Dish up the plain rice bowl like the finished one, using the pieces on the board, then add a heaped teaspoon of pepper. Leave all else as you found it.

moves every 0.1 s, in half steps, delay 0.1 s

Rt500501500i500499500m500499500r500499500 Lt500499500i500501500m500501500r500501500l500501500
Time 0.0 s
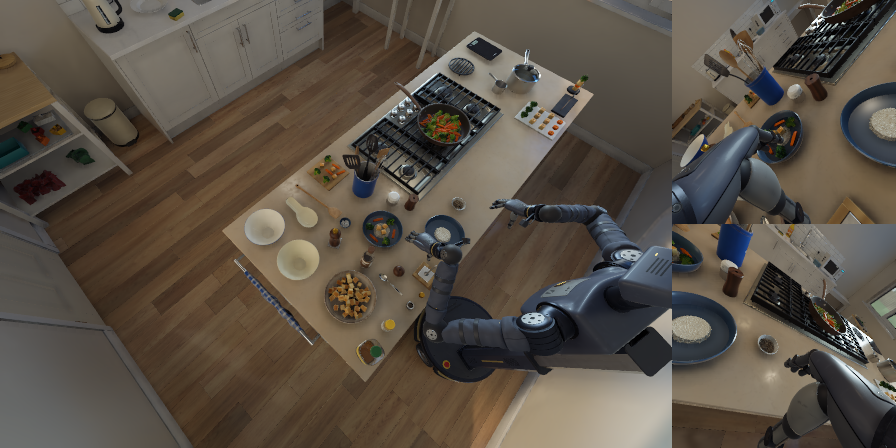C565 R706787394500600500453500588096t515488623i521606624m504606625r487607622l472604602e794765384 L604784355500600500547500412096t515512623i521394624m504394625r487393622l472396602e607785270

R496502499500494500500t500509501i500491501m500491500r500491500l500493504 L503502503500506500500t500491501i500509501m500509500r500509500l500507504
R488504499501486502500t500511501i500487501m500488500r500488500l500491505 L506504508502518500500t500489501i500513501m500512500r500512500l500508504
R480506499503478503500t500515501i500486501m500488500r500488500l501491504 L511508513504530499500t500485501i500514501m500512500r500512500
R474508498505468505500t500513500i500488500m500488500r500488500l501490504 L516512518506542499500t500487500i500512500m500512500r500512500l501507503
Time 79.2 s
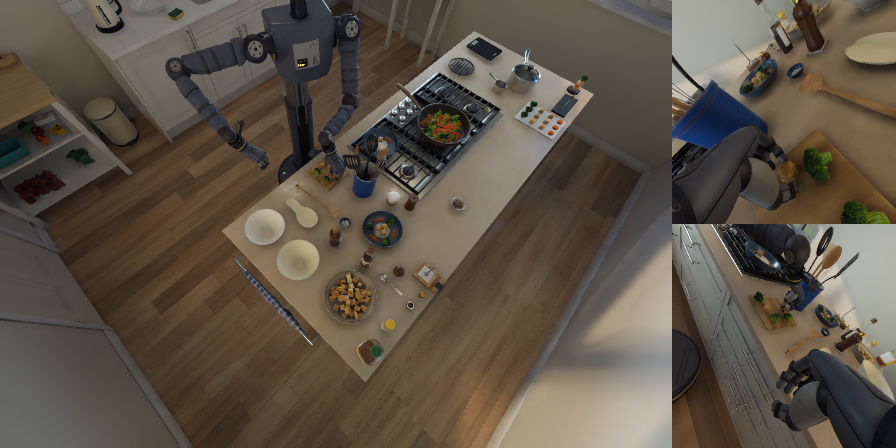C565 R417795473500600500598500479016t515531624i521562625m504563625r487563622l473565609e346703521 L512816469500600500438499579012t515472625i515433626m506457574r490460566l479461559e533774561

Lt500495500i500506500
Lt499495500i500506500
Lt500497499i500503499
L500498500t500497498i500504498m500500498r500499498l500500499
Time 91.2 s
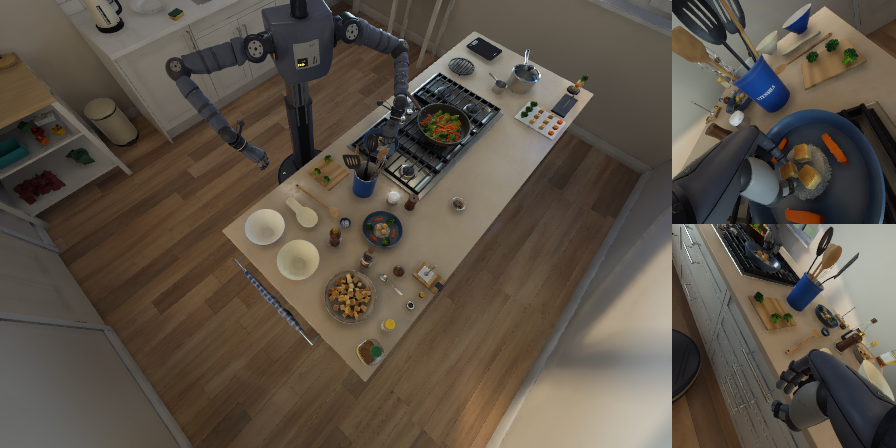C565 R417795473500600500598500479016t515531624i521562625m504563625r487563622l473565609e346702521 L582802518500600500538499593008t515470625i515438626m506456570r490459562l478461556e597735616

L500444500t500504500i500496500
L498436500t500505500i500494500m500500501r500500501l500500501
L500458500t500503500m500500502r500500502l500500502
L500486502i500498500m500500502
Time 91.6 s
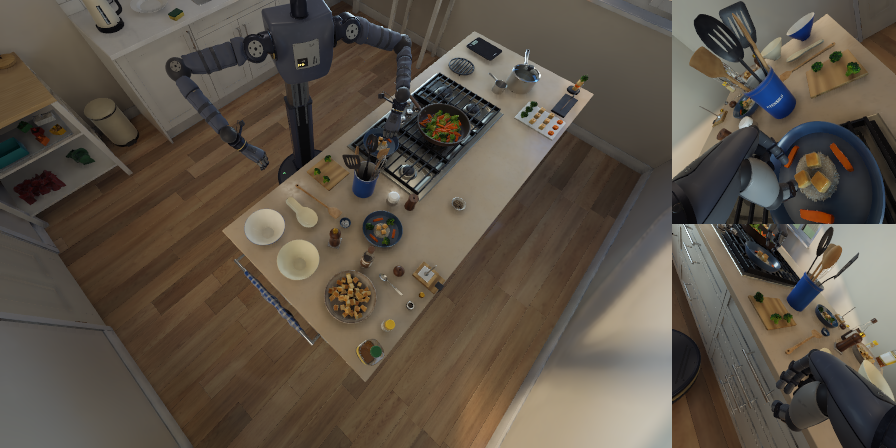C565 R417795473500600500598500479016t515531624i521562625m504563625r487563622l473565609e346702521 L581791518501600500538499593016t515475625i516432626m506456571r490459563l478461557e600730617

Lm500500502r500500502
Lm500500502l501500501
hold
Lt500504501i500495501m500500505
Lt500515502i502485502m499496521
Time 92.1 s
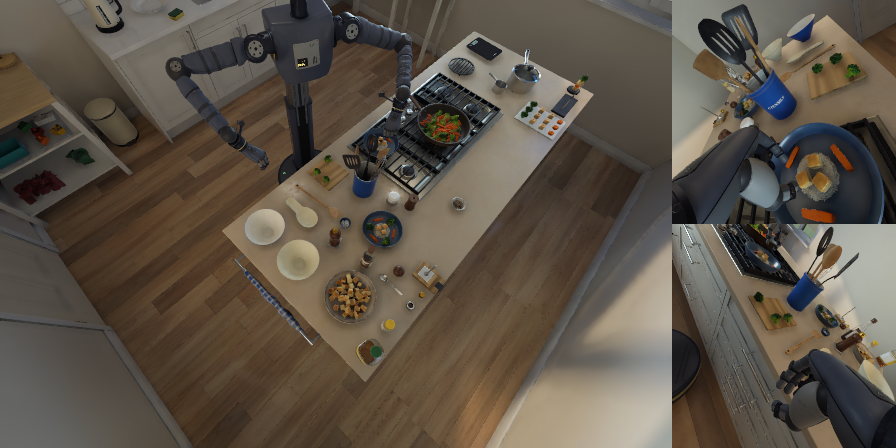C565 R417795473500600500598500479016t515531624i521562625m504563625r487563622l473565609e346702521 L581791518500600500538499593017t515476625i516430626m506457574r490459565l479461559e600729617

Lt500527501i502473501m498475543r500501501
Lt500530498i506470497m498451545
Lt500523496i506479496m501443528
Li505490497m502466508
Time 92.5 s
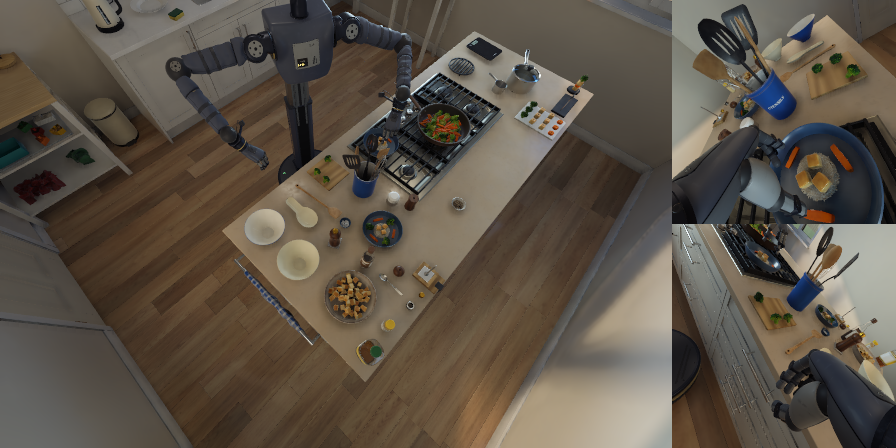C565 R417795473500600500598500479016t515531624i521562625m504563625r487563622l473565609e346702521 L581791518500600500538499593085t515507624i521400626m504412625r490460566l479461559e600729617

Lm502481500
hold
hold
Li501496499
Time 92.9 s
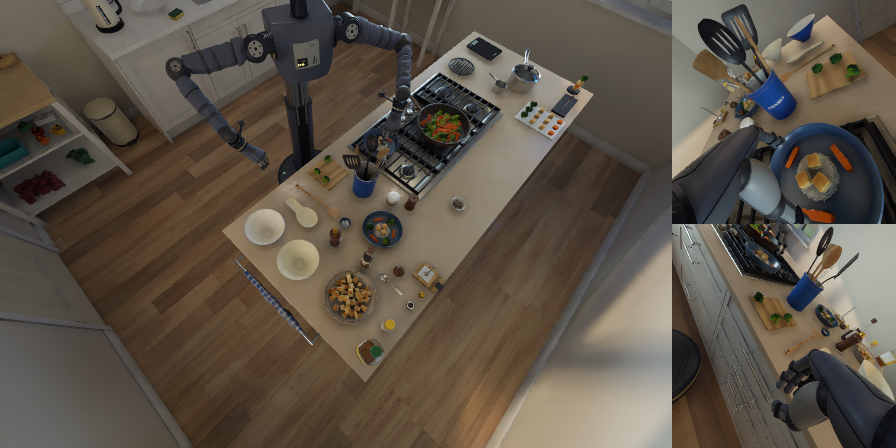C565 R417795473500600500598500479016t515531624i521562625m504563625r487563622l473565609e346702521 L581791518500600500538499593096t515512623i523398626m506394625r490460566l479461559e600730617

hold
hold
hold
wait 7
L476500490498504500500t500496501i500501500m500502500
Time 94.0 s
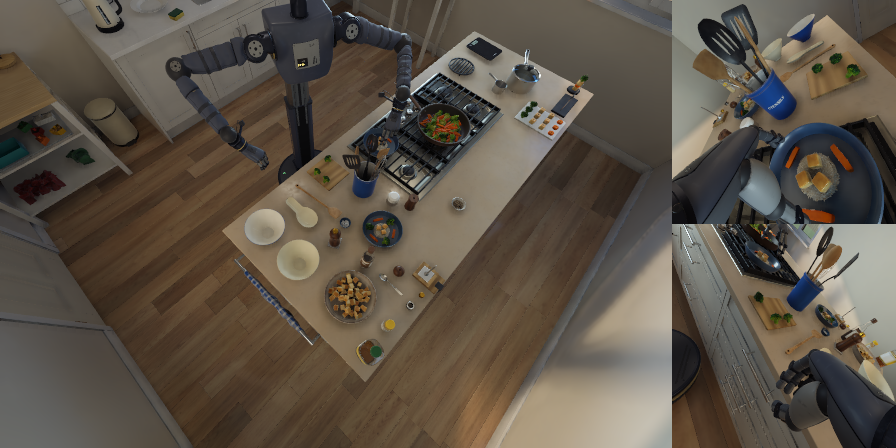C565 R417795473500600500598500479016t515531624i521562625m504563625r487563622l473565609e346702521 L581791518500600500538499593096t515512623i524394624m506394625r490460566l479461559e600729617

L447500481499508498500t500484502i500509501m500510500
L416500472497514495500t500483501i500514501m500512500
L394502463496518493500t500486500i500513500m500512500
L380502458496520493500t500489500i500511500m500512500
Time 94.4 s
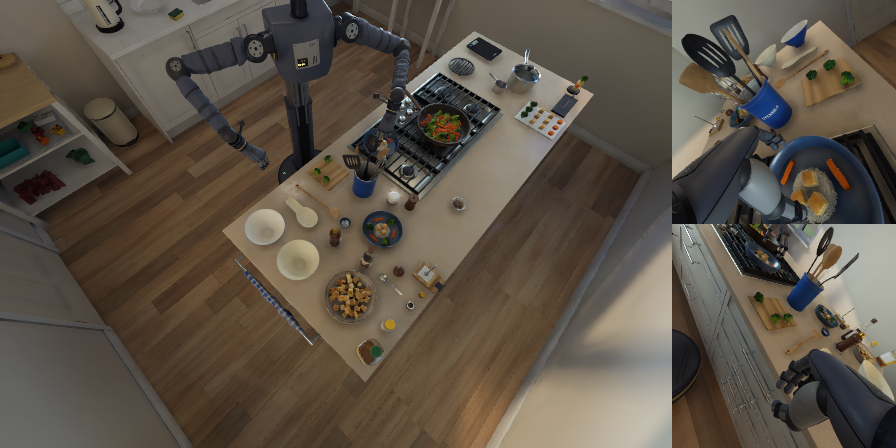C565 R417795473500600500598500479016t515531624i521562625m504563625r487563622l473565609e346702521 L568791513503600498545500589077t515497624i524406626m506404625r490460566l479461559e597739610

L379502453496520493500t500492500i500512500m500512500
L383506448496520493500t500494500i500506500m500511500
L386510443494522492500i500505500m500505500
L392516436494522492500t500498500i500501500m501500500
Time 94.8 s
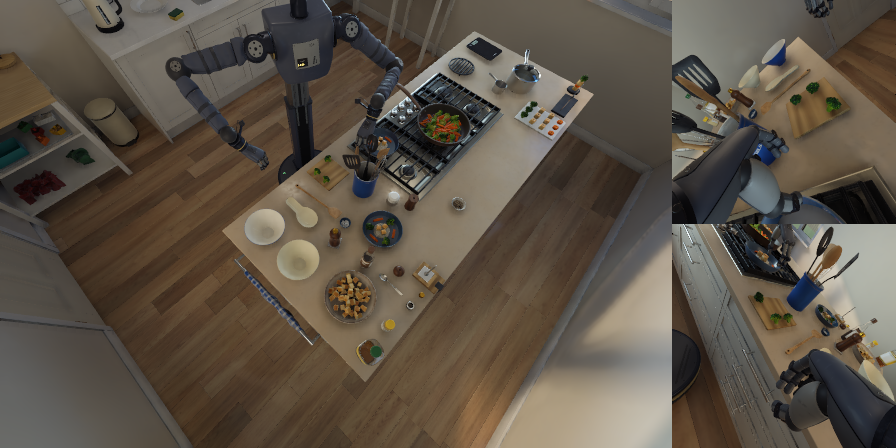C565 R417795473500600500598500479016t515531624i521562625m504563625r487563622l473565609e346702521 L539793501509599493560500580054t515488624i524418625m506419625r490460566l479461559e587754592

L398518427494520492500t500496500i500502500m500499500r500500498l500500499
L404522420493520494500t500499500m500502500r499500500l500500501
L409526415493520494500t500498500i500502500m500504500r500500499l500500499
L415528415493520494500t500502500i500501500m500502500r500500501l500500501
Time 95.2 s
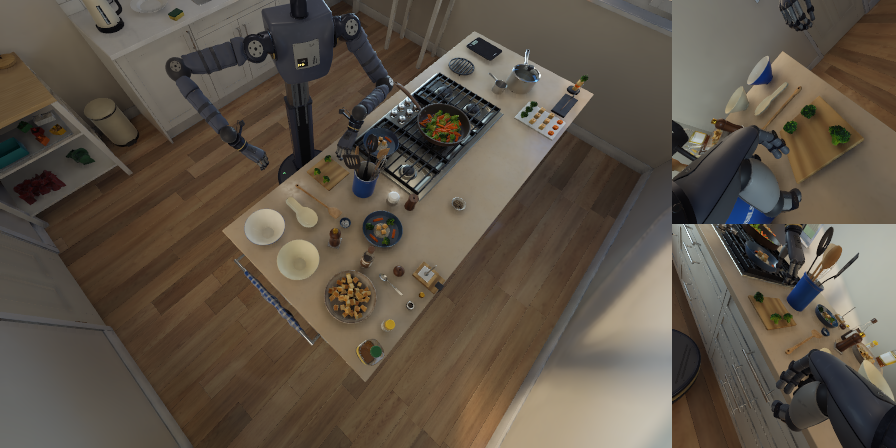C565 R417795473500600500598500479016t515531624i521562625m504563625r487563622l473565609e346702521 L520797485512599488571500571051t515485624i524420625m506419625r490460565l479461559e572762570

L423526416493518496500
L435524427493516496500i500499500m500499500
L448524443493514496500
L469528466496508499500
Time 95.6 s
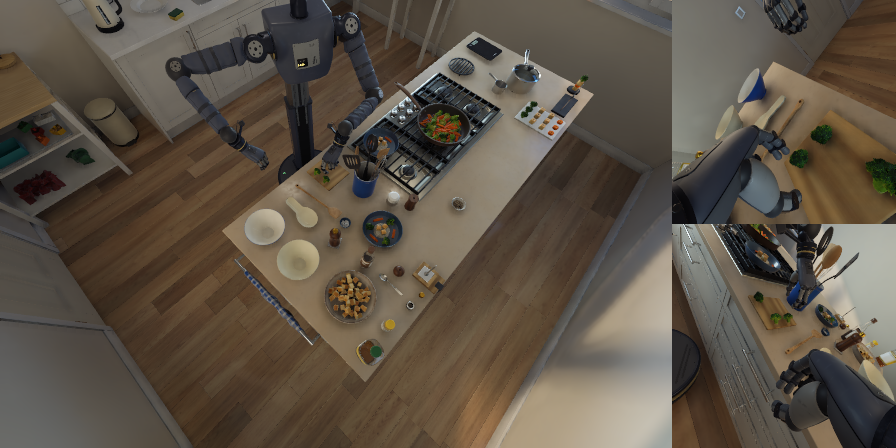C565 R417795473500600500598500479016t515531624i521562625m504563625r487563622l473565609e346702521 L504802468514597482579499561052t515487624i524420625m506420625r490460566l479461560e559761554

L487530485
L499520496
hold
L502500500
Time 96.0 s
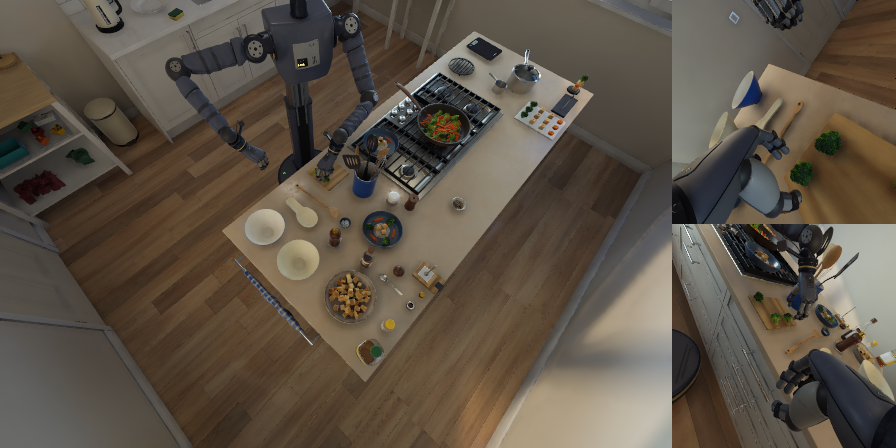C565 R417795473500600500598500479016t515531624i521562625m504563625r487563622l473565609e346702521 L501807464514597481581500559052t515487624i524420625m506420625r490460566l479461560e556762553

hold
L500502500t500496500i500504500m500504500
L500512500t500495500i500505500m500505500
L502522500498498500500t500495500i500505500m500505500
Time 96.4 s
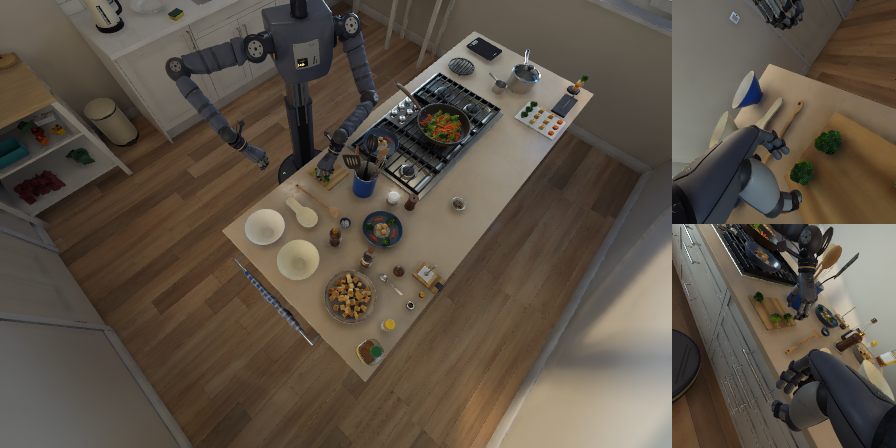C565 R417795473500600500598500479016t515531624i521562625m504563625r487563622l473565609e346702521 L501808464514597481581500559049t515485624i524421625m506422625r490460566l479461560e556762553

L502524499t500496500i500505500m500505500
L500522498t500496500i500505500m500505500
L500518500t500496500i500505500m500505500
L500514502t500496500i500505500m500505500
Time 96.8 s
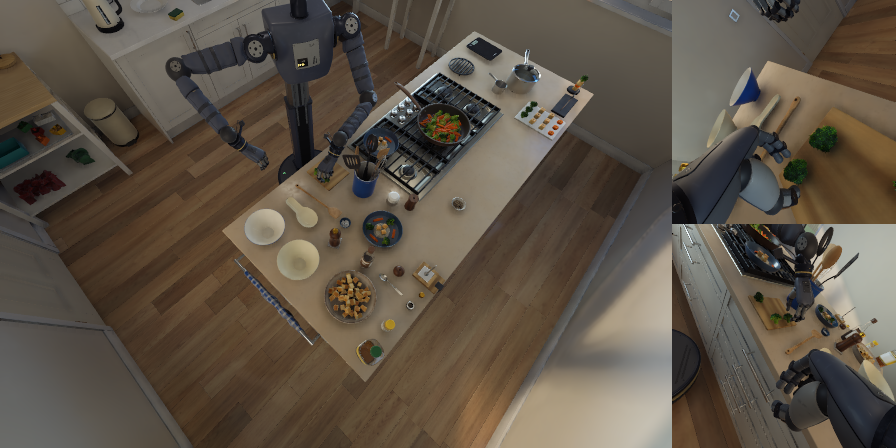C565 R417795473500600500598500479016t515531624i521562625m504563625r487563622l473565609e346702521 L501813464514597480580500560037t515480624i524428625m506428625r490460566l479461560e555763554

L500506500t500496500i500505500m500505500
Lt500496500i500505500m500505500
Lt500496500i500505500m500505500
Lt500496500i500505500m500505500
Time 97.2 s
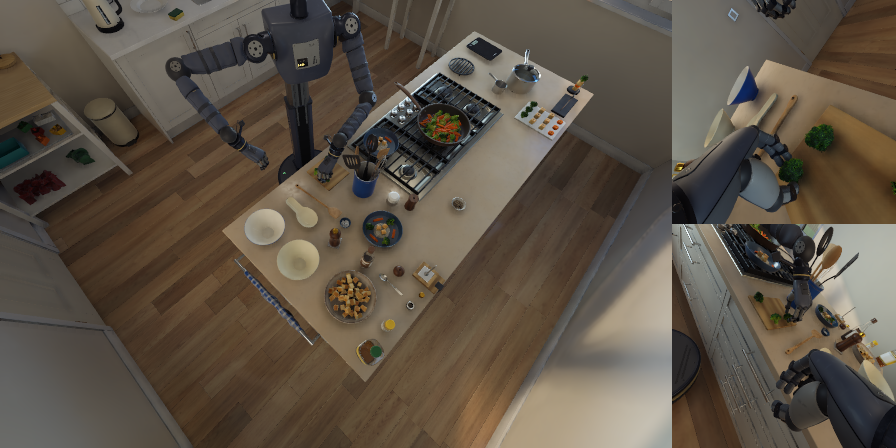C565 R417795473500600500598500479016t515531624i521562625m504563625r487563622l473565609e346702521 L501814464514597480580500560027t515476624i524434625m506434625r490460566l479461560e555764554

Lt500499500i500501500m500501500
Lt500495499i500502499m500502499r500500499l500500499
Lt500493498r500500497l500500497
Lt500492498i500504499m500504498l501500497
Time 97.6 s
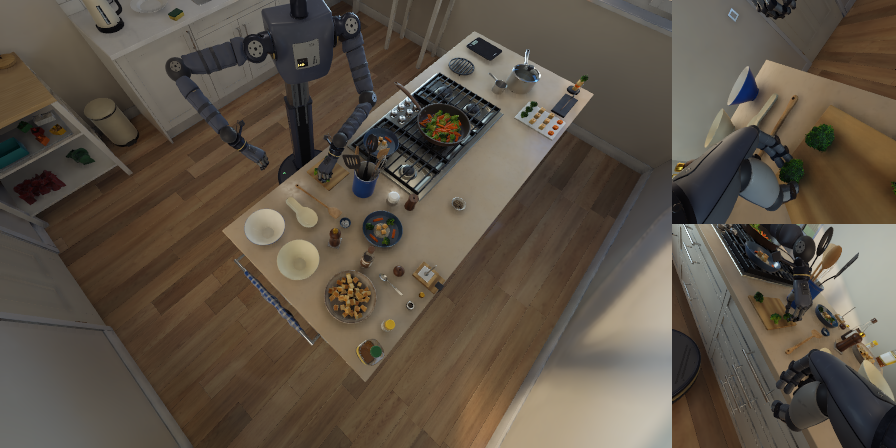C565 R417795473500600500598500479016t515531624i521562625m504563625r487563622l473565609e346702521 L501814464514597480580500560024t515475624i524436625m506435626r490460565l478461558e555764554

Lr500500497
Lt500494499r500500497l501499498
Ll500500498
Lr500499498l500500498
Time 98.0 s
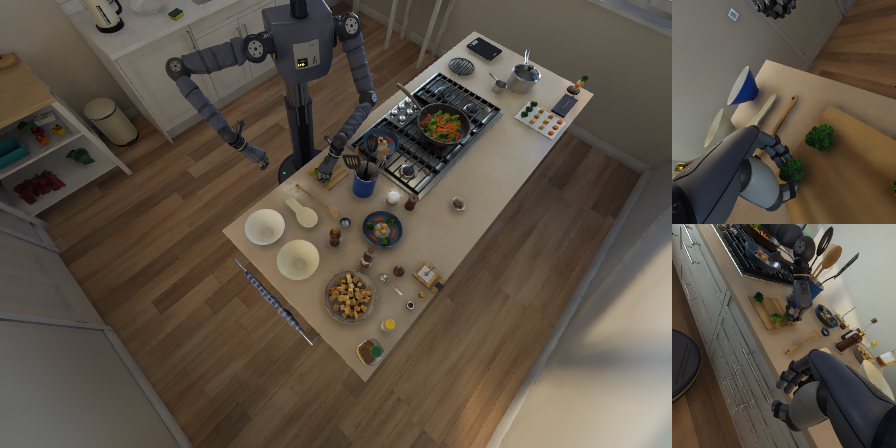C565 R417795473500600500598500479016t515531624i521562625m504563625r487563622l473565609e346702521 L501814464514597480580500560023t515474624i524436625m507436625r490460562l479460556e555764554

L500498500
L500488500
L500474500t501494499m500503499r500499498l500499499
L500456500
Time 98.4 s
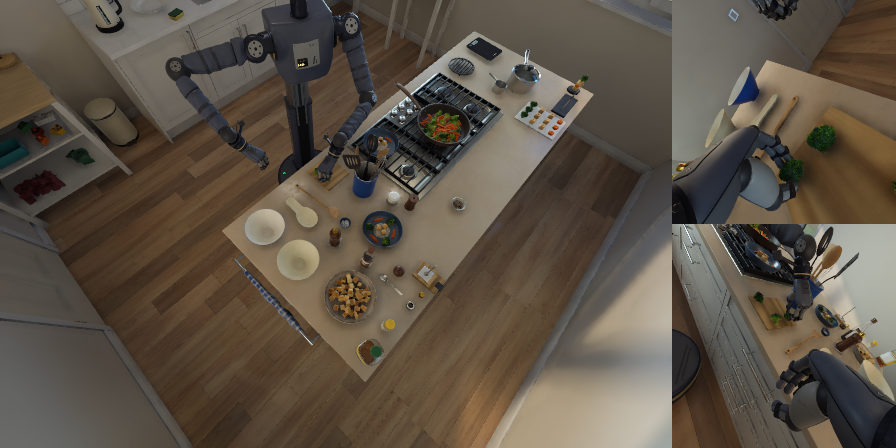C565 R417795473500600500598500479016t515531624i521562625m504563625r487563622l473565609e346702521 L501811464514597480580500560022t515474624i524437625m507436625r490459560l479460554e555763554

L501442506500502500500
L505436530500514500500
L515438559500528498500
L527446580500540498500
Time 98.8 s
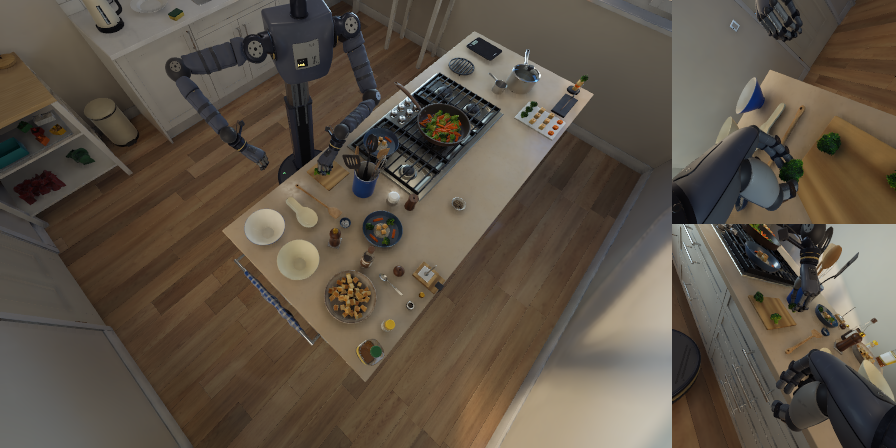C565 R417795473500600500598500479016t515531624i521562625m504563625r487563622l473565609e346702521 L502798470513597478586500551022t516473624i524437625m507436625r490458559l478459553e563760555

L536458591502548500500
L547468589502552500500
L555474581502554500500
L563480572502554500500
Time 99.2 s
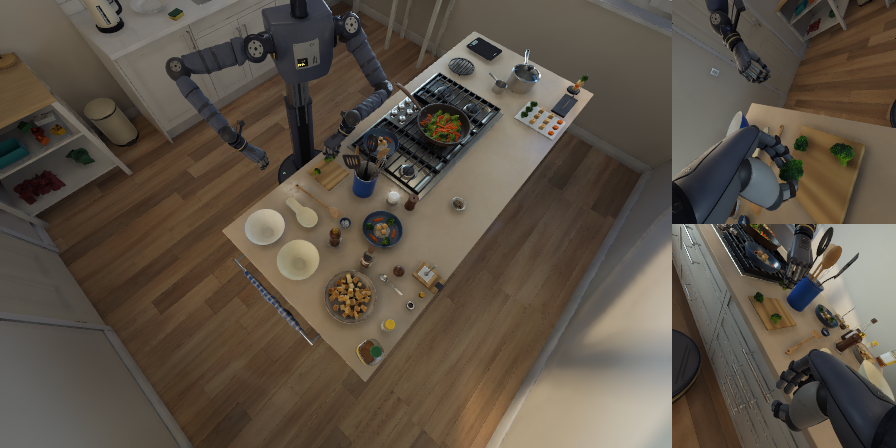C565 R417795473500600500598500479016t515531624i521562625m504563625r487563622l473565609e346702521 L513789491503597475599499511022t516473624i524437625m507436625r490458559l478459553e578754565

L569484565502554500500
L577486557502552500500
L583490550502552500500
L587496543502554500500
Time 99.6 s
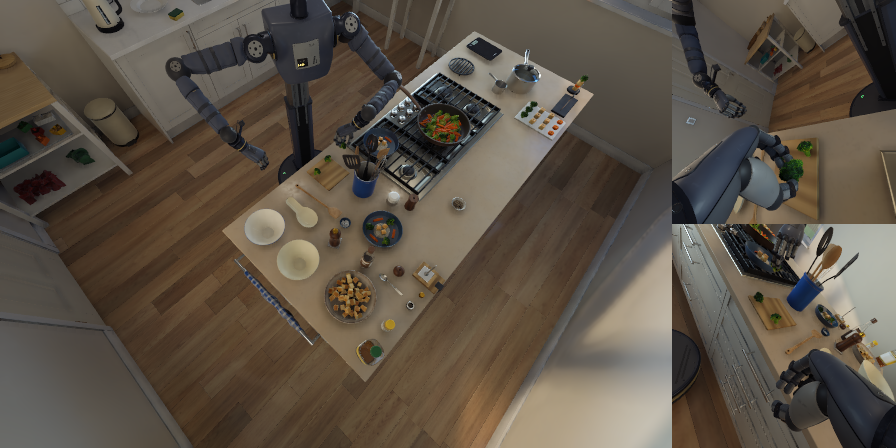C565 R417795473500600500598500479016t515531624i521562625m504563625r487563622l473565609e346702521 L527787502495597475597499476022t516473624i524437625m507436625r490458559l478459553e588747573

L590500535502554500500
L594504528502552500500
L594508520502552499500
L591516513502552499500
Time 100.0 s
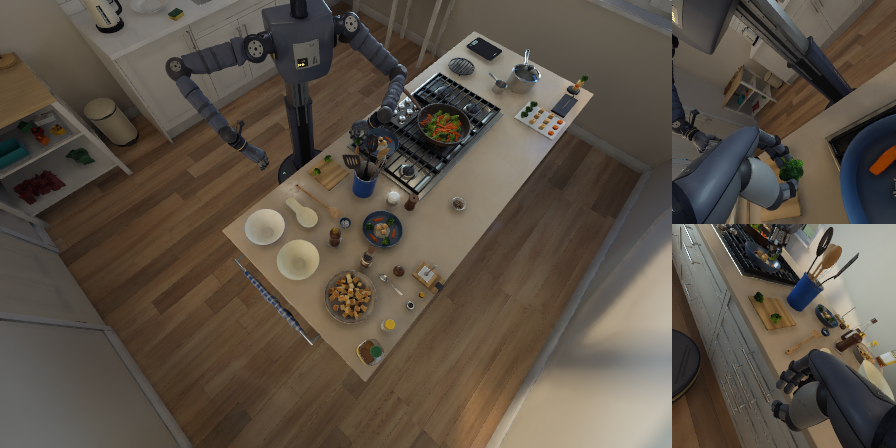C565 R417795473500600500598500479016t515531624i521562625m504563625r487563622l473565609e346702521 L547787509486597480580499441022t516473624i524437625m507436625r490458559l478459553e592741575

L586520508500548500500
L573524503500542500500
L558526499502536499500e498484473
L537528498502526499500e500482475
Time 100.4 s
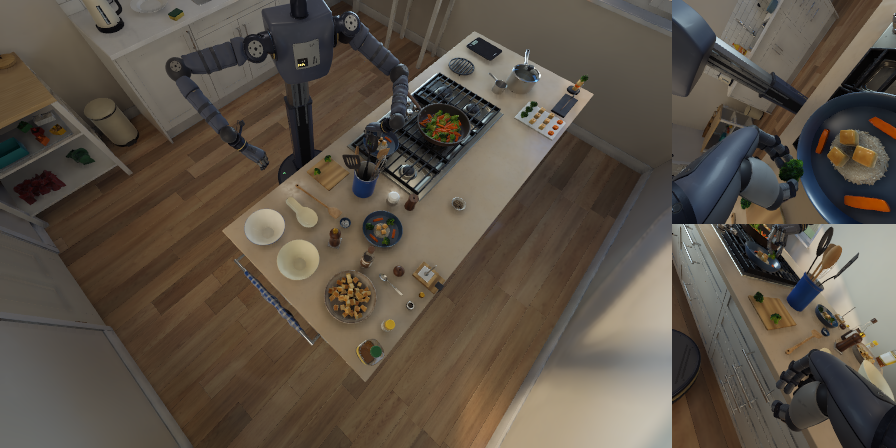C565 R417795473500600500598500479016t515531624i521562625m504563625r487563622l473565609e346702521 L563793510480597487556500417022t516473624i524437625m507436625r490458559l478459553e592738570

L523526497500516498500e499490485
L511516498
hold
hold
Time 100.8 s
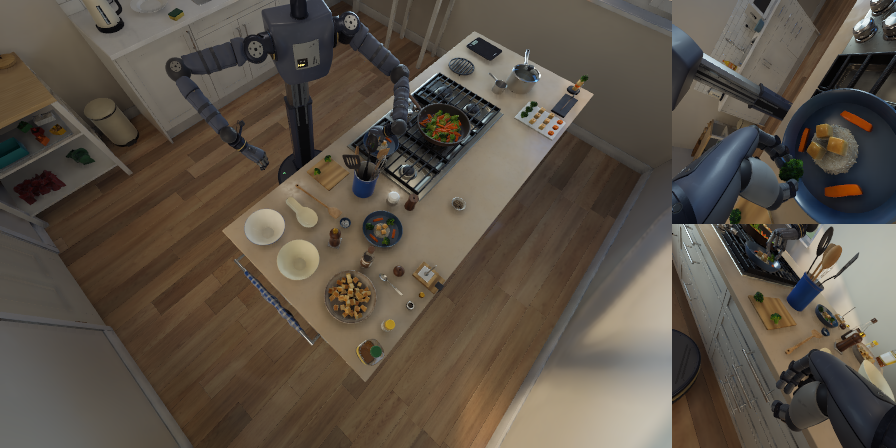C565 R417795473500600500598500479016t515531624i521562625m504563625r487563622l473565609e345703521 L565796509480597487551500414022t516473624i524437625m507436625r490458559l478459553e592737568

hold
L500518502500502500500
L500534502
L498538501
L500532502
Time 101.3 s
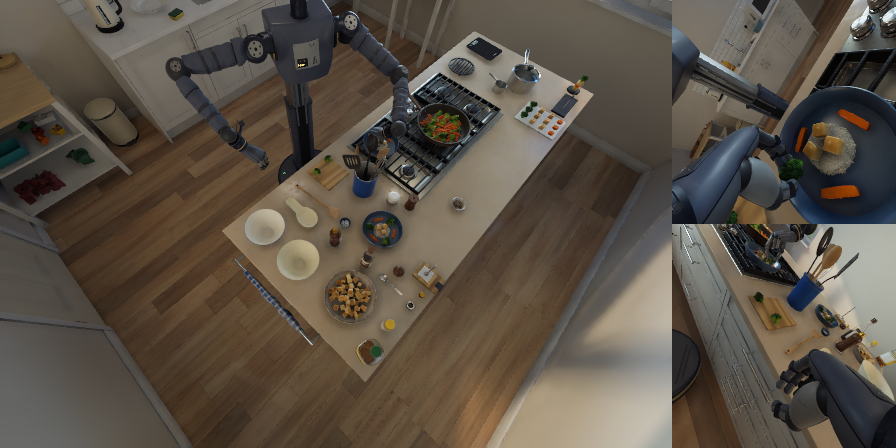C565 R417795473500600500598500479016t515531624i521562625m504563625r487563622l473565609e346703521 L565800510479597488551500414022t516473624i524437625m507436625r490458559l478459553e591739568

L500522502
L500512500
hold
hold
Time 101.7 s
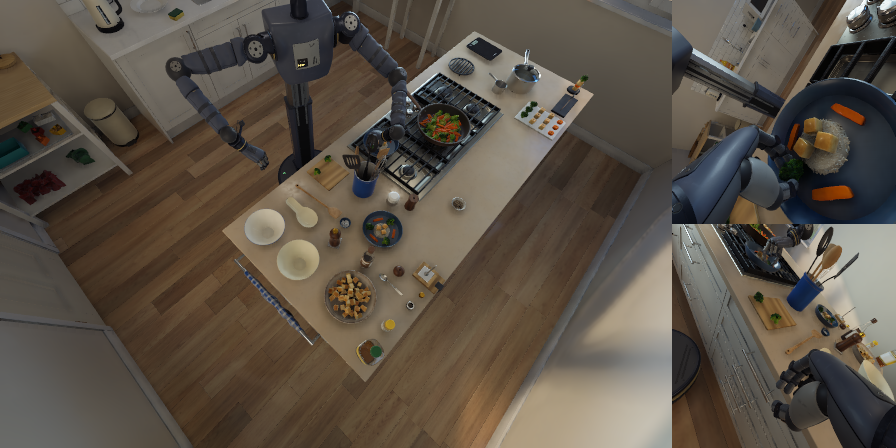C565 R417795473500600500598500479016t515531624i521562625m504563625r487563622l473565609e346703521 L565805510479597488551500414022t516473624i524437625m507436625r490458559l478459553e590740567

L500500500
hold
Lt500496499m500502500
L500498500t500499500i500501500m500501500
Lt500501500i500499500m500499500
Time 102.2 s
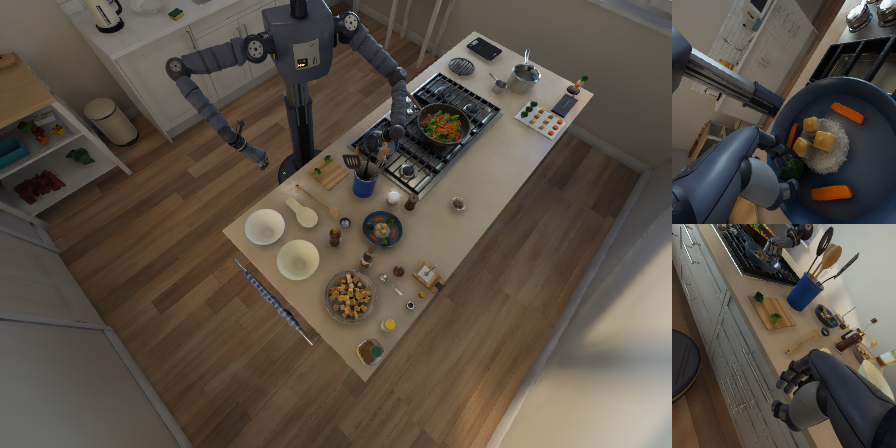C565 R417795473500600500598500479016t515531624i521562625m504563625r487563622l473565609e346703521 L565805510479597488551500414022t516474624i524437625m507436625r490458559l478459553e590740567

L500494500t500502500i500498500m500498500
L500490500t500503500i500496500m500496500
L500478500t500504500i500495500m500495500
L500464500t500511500i500487500m500487500r500501503l500501502
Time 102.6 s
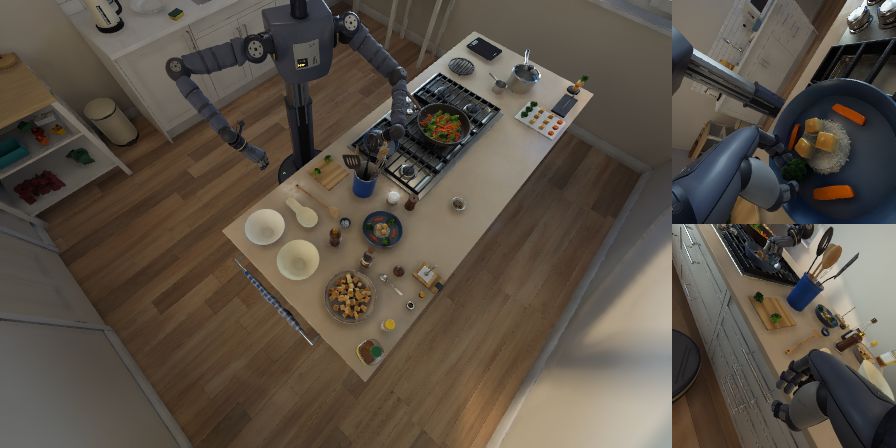C565 R417795473500600500598500479016t515531624i521562625m504563625r487563622l473565609e346703521 L565801510480597488551500414031t515478624i524432625m507431625r490458559l478459553e591740568

L500446502i500487500m500487500r500502503l500501504
L497436505500496500500r500502504e521466509
L472446516500482498500r500501503l501501504e527466525
L442468530503466497500l500500502e523484540
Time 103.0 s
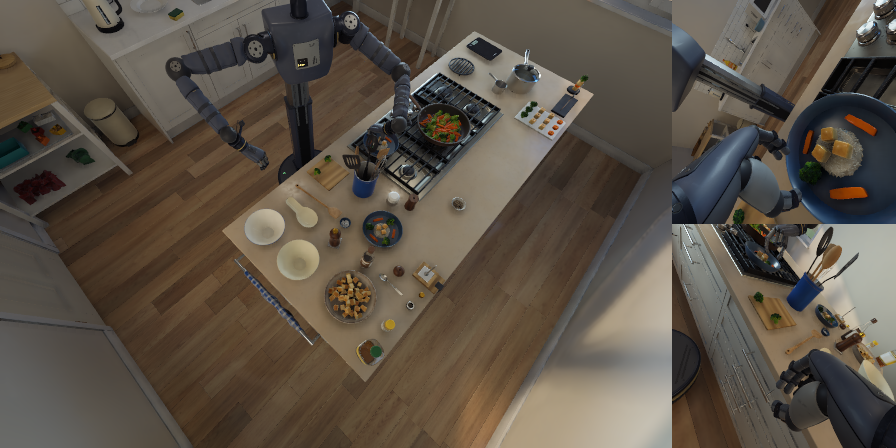C565 R417795473500600500598500479016t515531624i521562625m504563625r487563622l473565609e346702521 L563790511481597486556499417051t515486624i524420625m507420625r490461563l478461558e595734571

L413484529505454497500r500500502l500500502
L394494514505450497500l500500501
L384502496507448497500i499500500r500500502
L382504479507446497500r500499501
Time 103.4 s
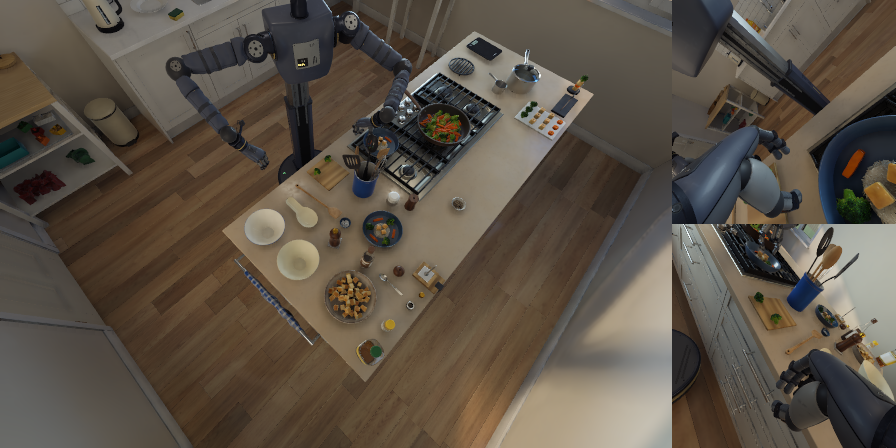C565 R417795473500600500598500479016t515531624i521562625m504563625r487563622l473565609e346703521 L542788514490598485582499442052t515487624i524420625m507420625r490461565l478461560e595737575

L381506464507446497500
L383510454507446497500
L389514446506448499500
L395518439508448500500
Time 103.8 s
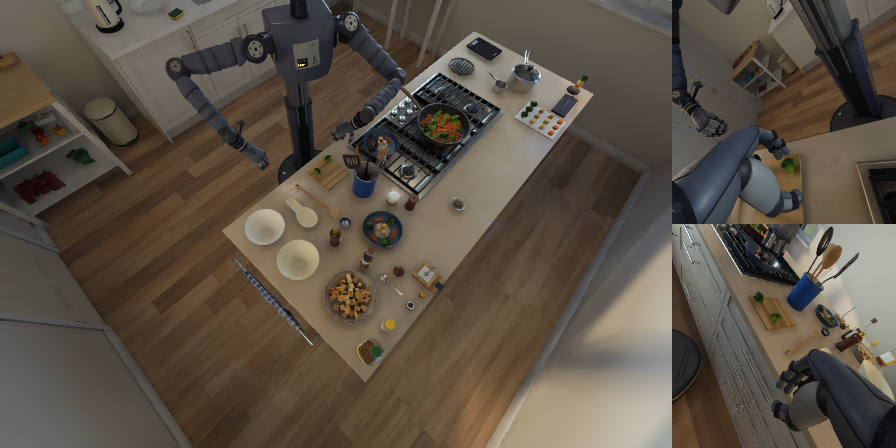C565 R417795473500600500598500479016t515531624i521562625m504563625r487563622l473565609e346702521 L517790505498599488598500479052t515487624i523420625m507420625r490460566l478461560e587744566

L403524430508446500500
L410530426508446500500
L421534424506448501500
L433538425506450501500
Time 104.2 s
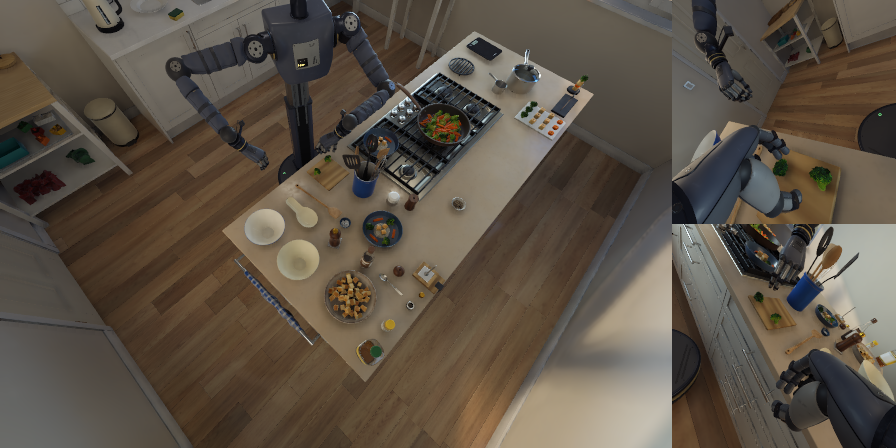C565 R417795473500600500598500479016t515531624i521562625m504563625r487563622l473565609e346702521 L496797488501600496597500523052t515487624i523420625m507420625r490460566l478461560e573751554

L449540435506456501500
L465540447504464501500
L480538461501476502500
L491534475500486500500e479506491
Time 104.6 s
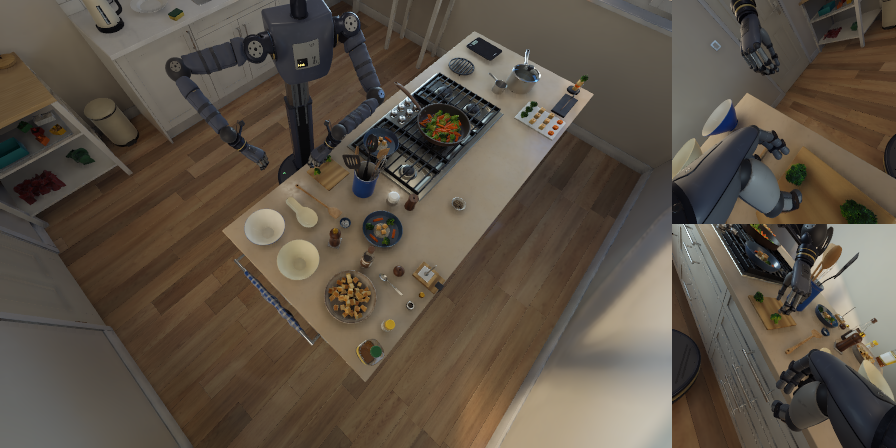C565 R417795473500600500598500479016t515531624i521562625m504563625r487563622l473565609e346702521 L489805478500600500589500545052t515487624i523420625m507420625r490460566l478461560e561755548

L496520489500492500500e493498494
L499506496
hold
hold
L502512499t500496500i500504500m500504500
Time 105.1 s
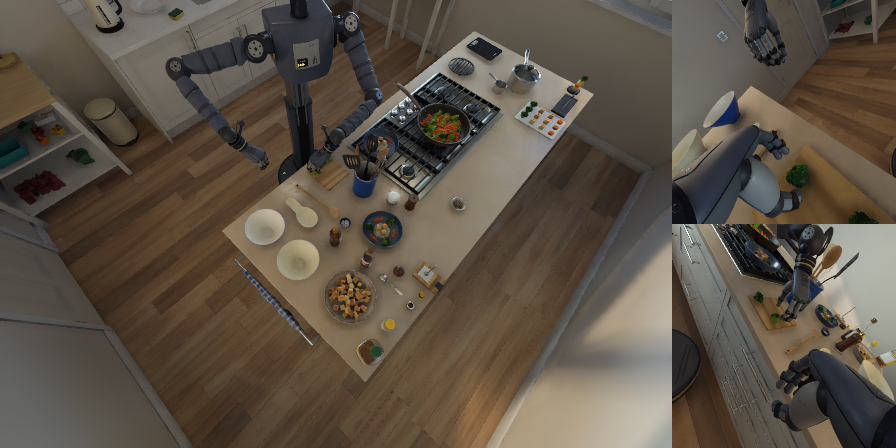C565 R417795473500600500598500479016t515531624i521562625m504563625r487563622l473565609e346702521 L488807477500600500588500547052t515487624i523420625m507420625r490460566l478461560e560755547

L502524499t500495500i500505500m500505500
L502526500i500505500m500505500
L502524499t499496500i500505500m500505500
L500518498t499496500i500505500m500505500
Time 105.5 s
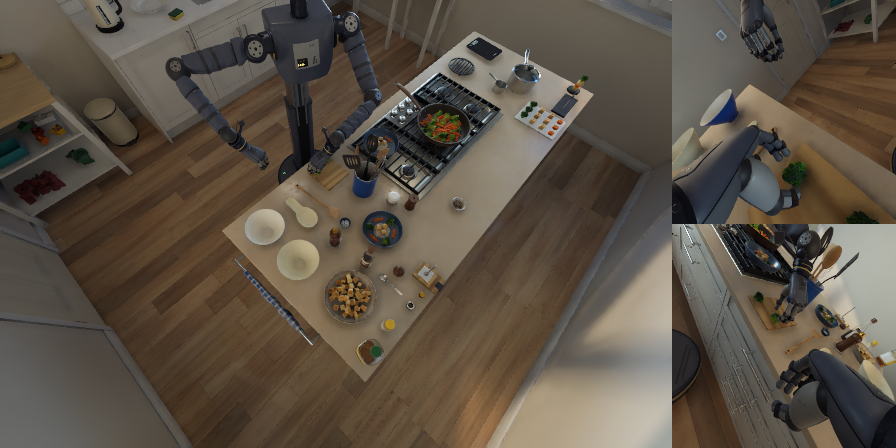C565 R417795473500600500598500479016t515531624i521562625m504563625r487563622l473565609e346702521 L489812476500600500588500547042t516482624i523425625m507425625r490460566l478461560e559756548

L500512500t500496500i500505500m500505500
Lt500496500i500505500m500505500
Lt500496500i500505500m500505500
Lt500496500i500505500m500505500
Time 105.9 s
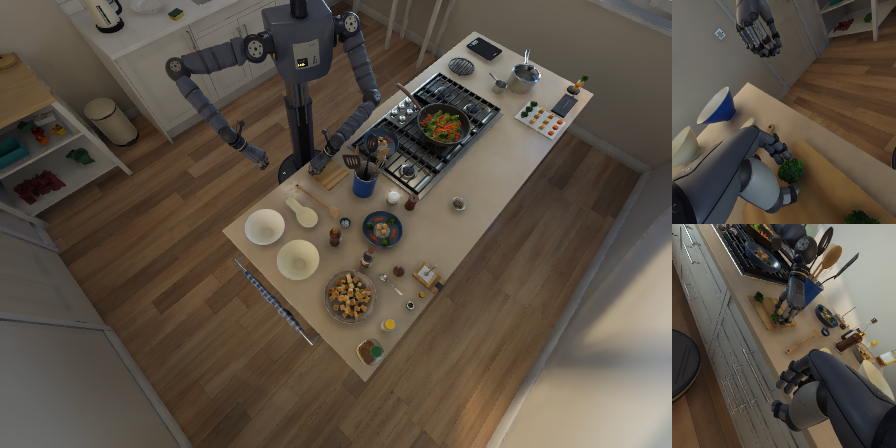C565 R417795473500600500598500479016t515531624i521562625m504563625r487563622l473565609e346702521 L489814476500600500588500547031t515478624i523432625m507431625r490460566l478461560e559757548

Lt500496500i500505500m500505500
Lt500495500i500505500m500502500
Lt500498500i500501500
Lt501494499i500502499m499503499r500500499l501500499
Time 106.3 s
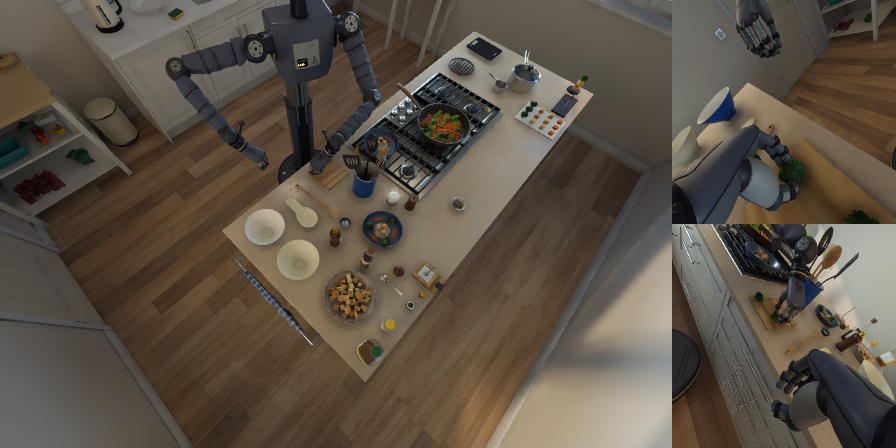C565 R417795473500600500598500479016t515531624i521562625m504563625r487563622l473565609e346702521 L489814476500600500588500547025t515475625i524436626m507434626r490460566l478461560e559757548

Lr500500497l501500497
Lt501492498i500504499m500505499
Lr500500497l500500497
Lr500500497l500500498
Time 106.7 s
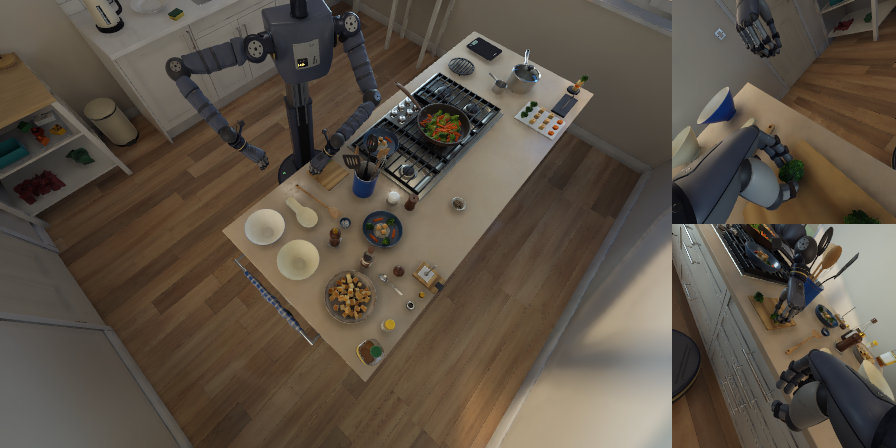C565 R417795473500600500598500479016t515531624i521562625m504563625r487563622l473565609e346702521 L489814476500600500588500547024t515474624i524436625m506435626r491460563l479461557e559757548

Li499504499l500499498
L500500502
L500490502t500494499r499499499l500499499
L500476500
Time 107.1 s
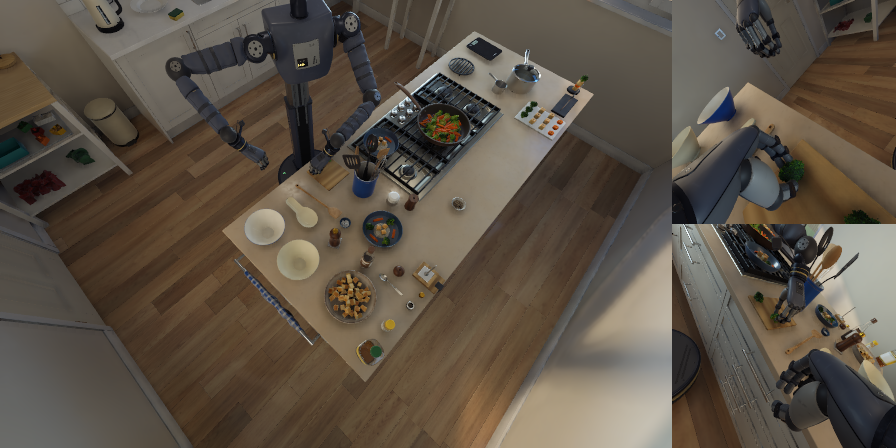C565 R417795473500600500598500479016t515531624i521562625m504563625r487563622l473565609e346702521 L489813476500600500588500547022t515474624i524437625m507436626r491460560l479460555e559757548

L500456498
L503442503500498500500
L523440516500496500500
L548446532500492500500r500499499l500500499
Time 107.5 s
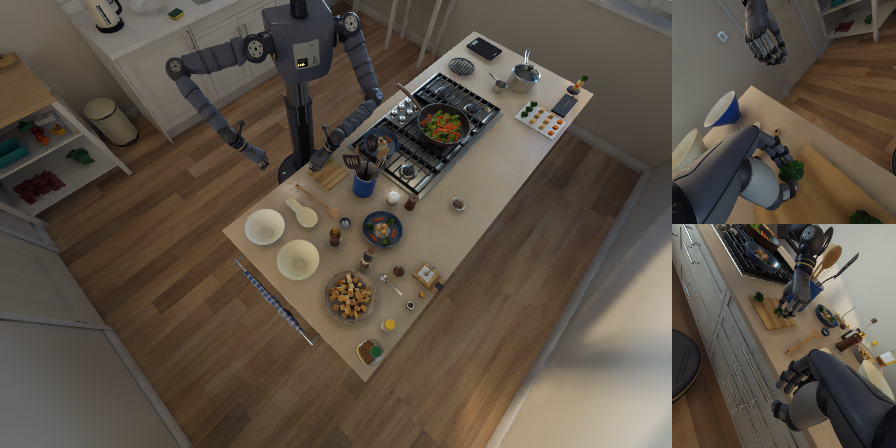C565 R417795473500600500598500479016t515531624i521562625m504563625r487563622l473565609e346702521 L490803477500600500588500548022t515474624i523437625m507436626r490459560l478460554e564754548

L577462549500486500500
L597476561500484500500
L605484568500482500500
L606486566502482500500
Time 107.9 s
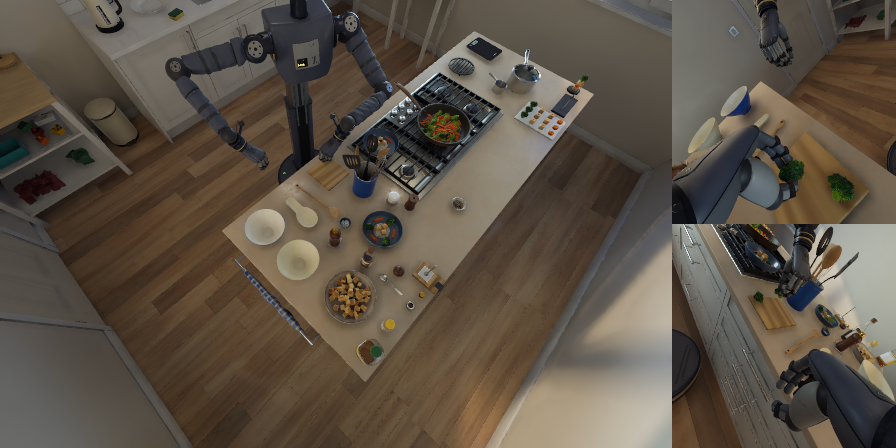C565 R417795473500600500598500479016t515531624i521562625m504563625r487563622l473565609e346702521 L507796488500600499582500557022t515474624i523437625m507436626r490458559l478460553e581751564

L605488561502482500500
L608488556502482500500e565456593
L611490551502482500500
L617492546500482500500
